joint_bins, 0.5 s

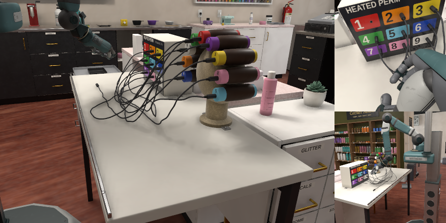R joints -26 49 138 -51 74, 446 227 146, 15 71 -68, 86 -44 -27, 13, tips 17 27 107, 17 67 108, 7 44 74. Torso joints 787. Camera 254 -1036 370, 34 87 -36, 93 -36 2

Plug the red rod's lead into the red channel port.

119 153 134 85 66 35 128 128 128 128 128 128 128 128 128 128
